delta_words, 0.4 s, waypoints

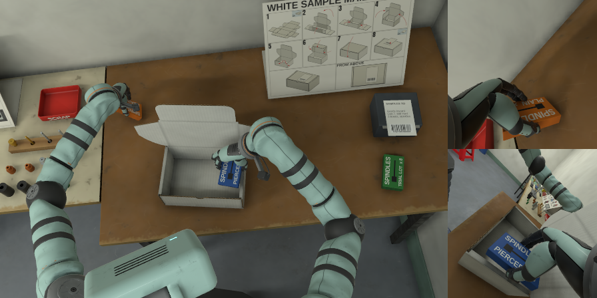R -74 1065 456, 1 100 0, -98 1 19, 49, tips 13 10 105, 18 73 107, 3 71 106. L -403 1129 709, 0 100 0, 7 0 -100, 46, tips 12 -5 104, 18 -62 105, 3 -66 105. Base. Camera 1189, -8 90 43, 100 9 0

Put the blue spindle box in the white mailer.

R left 83 down 32 away 3 ccw 6 close 14t499519497i500496500m501486497 L up 1 near 1 close 15t500478497i499512497m500512497 B500500500
